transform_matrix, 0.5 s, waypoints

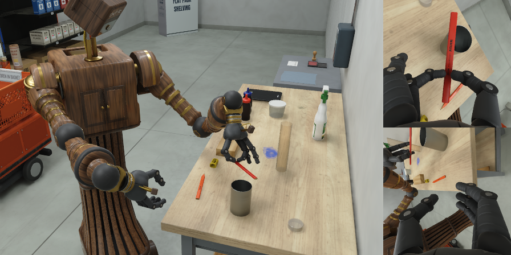R 703 21 161, -24 74 -62, 44 -49 -75, 36, tips 0 -27 145, 23 26 147, 0 26 147, -23 26 147. L 654 354 148, 48 -18 -86, 7 -97 24, 8, tips 0 16 129, 23 -82 143, 0 -10 131, -23 -83 142. Camera 1624 -320 883, -80 40 -45, 45 89 -1
right matrix: 0.866 0.436 -0.244 0.703 0.456 -0.491 0.743 0.021 0.205 -0.754 -0.624 0.161; gripper: 0.036; thumb: 0.000 -0.027 0.145; index: 0.023 0.026 0.147; middle: 0.000 0.026 0.147; ring: -0.023 0.026 0.147
left matrix: 0.873 0.075 0.483 0.654 0.180 -0.968 -0.177 0.354 0.454 0.241 -0.858 0.148; gripper: 0.008; thumb: 0.000 0.016 0.129; index: 0.023 -0.082 0.143; middle: 0.000 -0.010 0.131; ring: -0.023 -0.083 0.142

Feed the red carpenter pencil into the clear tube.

right matrix: 0.961 0.212 -0.178 0.714 0.267 -0.543 0.796 0.044 0.072 -0.812 -0.579 0.176; thumb: 0.000 -0.027 0.144; index: 0.023 0.025 0.147; middle: 0.000 0.025 0.147; ring: -0.023 0.025 0.147
left matrix: 0.850 0.101 0.517 0.646 0.335 -0.861 -0.382 0.233 0.407 0.498 -0.766 0.159; gripper: 0.000; thumb: 0.000 0.011 0.127; middle: 0.000 -0.004 0.129; ring: -0.023 -0.082 0.143
